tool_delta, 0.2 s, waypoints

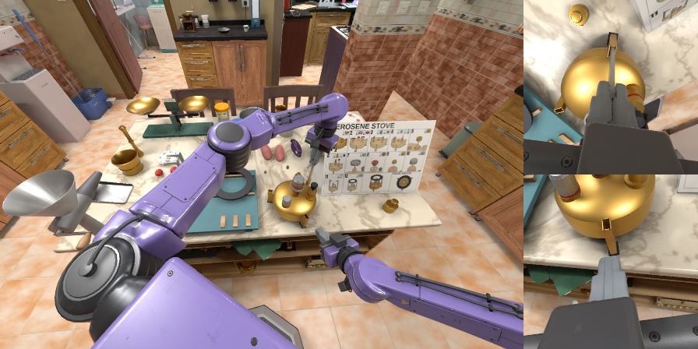R 192 598 263, -27 57 77, 95 0 33, 0. L 198 502 507, -4 100 -3, 74 0 -67, 5. Base. Head 31 49. Camera 702, 0 75 66, 100 0 0

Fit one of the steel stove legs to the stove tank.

R500500500 L501500507500500500495 B500500500 E499500
